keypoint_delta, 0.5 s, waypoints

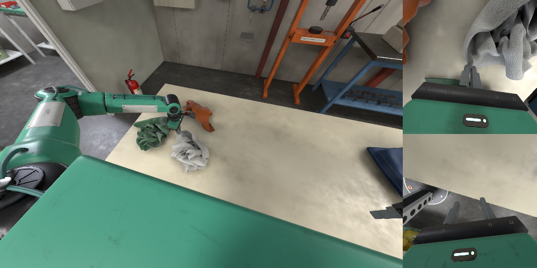R 557 470 41, 0 100 1, 98 0 19, 50. L -134 633 468, 1 100 0, -24 0 -97, 5. Base. Head 17 54. Camera 1491, 0 82 58, 100 0 0

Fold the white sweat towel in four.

R500500500 L524415478504500511502499502 B500500500
